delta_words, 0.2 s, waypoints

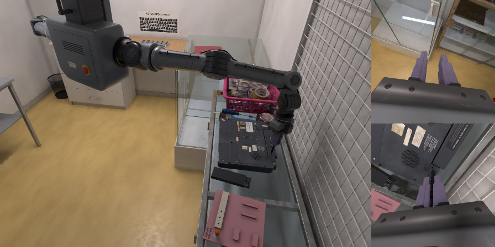R 410 677 770, 0 100 -1, 86 0 52, 9. L -383 593 1592, 74 67 3, 4 0 -100, 26. Base. Camera 1758, 1 60 80, 100 -2 0

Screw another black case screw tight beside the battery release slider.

R left 1 down 2 away 1 tipaway 0 close 8 L right 0 B500500500
